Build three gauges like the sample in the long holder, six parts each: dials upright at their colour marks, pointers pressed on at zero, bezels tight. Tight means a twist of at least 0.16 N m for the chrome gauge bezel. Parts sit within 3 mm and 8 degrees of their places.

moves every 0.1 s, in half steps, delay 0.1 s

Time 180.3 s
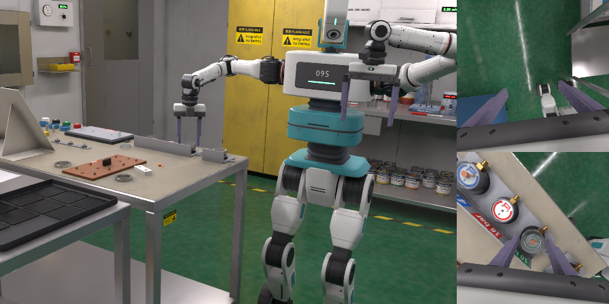C515 R463621725500600500597500525067e503540787 L607563594500600500412500547128e681508600

R500500500500402500500
R500500500500400500500e502498500
R500500500500400500500
R500500500500402500500e500498502
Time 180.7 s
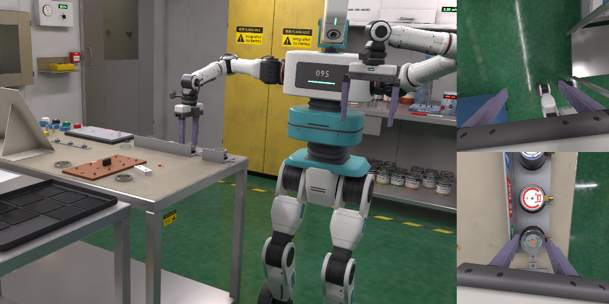C515 R463621725500600500554500584067e503538787 L608564594500600500412500547128e682508600

R500500500500402502500
R500500500500402502500e500498500
R500500500500402500500
R500500500500402500500
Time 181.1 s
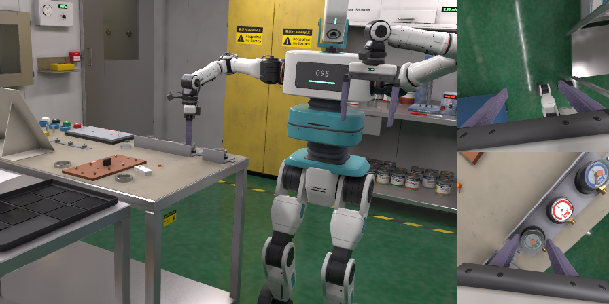C515 R463621725500600500482500598067e503537787 L607564594500600500412500547128e681508600

R500500500500402500500e500498500
R500500500500402500500
R500500500500402500500e502498502
R500500500500400500500
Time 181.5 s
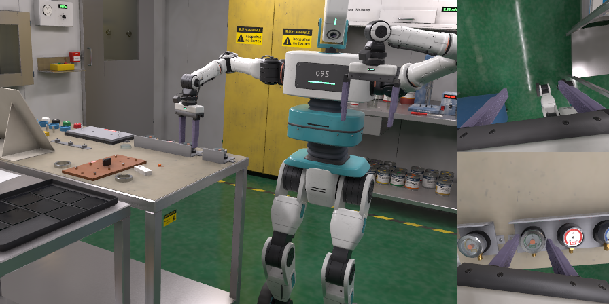C515 R463621725500600500426500567067e503536787 L608564594500600500412500547128e682508600

R500500500500400500500e502496502
R500500500500402500500
R500500500500402500500e502498502
R500500500500402500500
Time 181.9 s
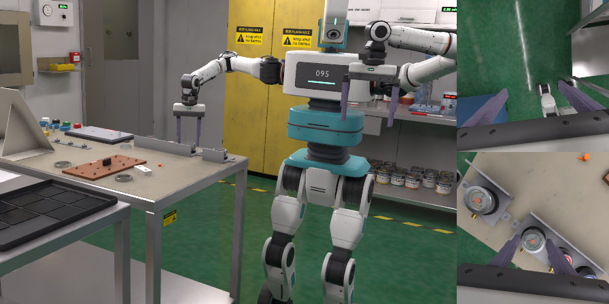C515 R463621725500600500401500489067e503535787 L607564594500600500412500547128e681508600

R500500500500406500500
R500500500500428500500e500500500
R500500500500452500500
R500500500500476500500
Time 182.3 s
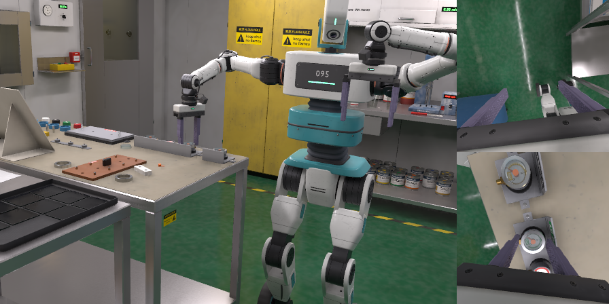C515 R463621725500600499425500434067e502534786 L608564594500600500412500547128e681508600

hold
hold
R500500500500500500482
hold
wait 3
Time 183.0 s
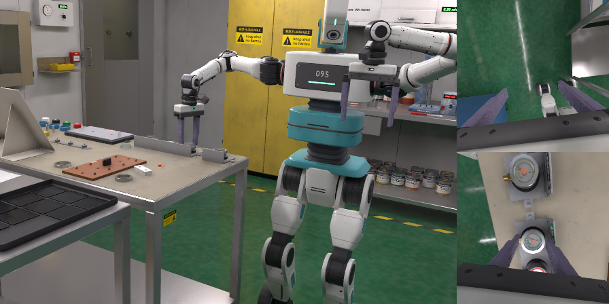C515 R463621725500600499430500429067e502534786 L607564594500600500412500547128e681508600

hold
hold
hold
R500502500500516500500
R500502500500538500500
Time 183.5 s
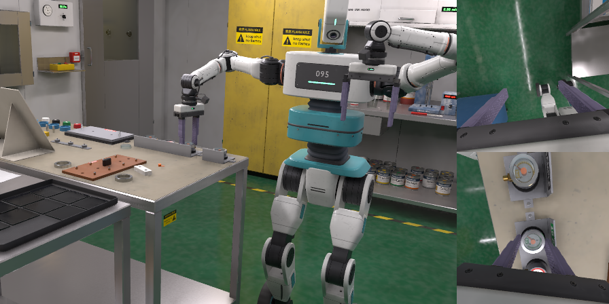C515 R463621725500600499430500429059e502534786 L607564594500600500412500547128e681508600

R500504500500564500500e502504502
R500504500500588500500
R500502500500598500500e500506500
R500502500500600500500
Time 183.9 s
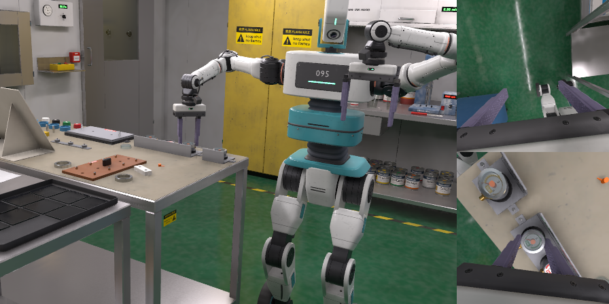C515 R463621725500600500403500477059e502535786 L608564594500600500412500547128e681508600

R500502500500602500500e502506502
R500502500500600500500
R500502500500600500500e502506502
R500502500498600500500
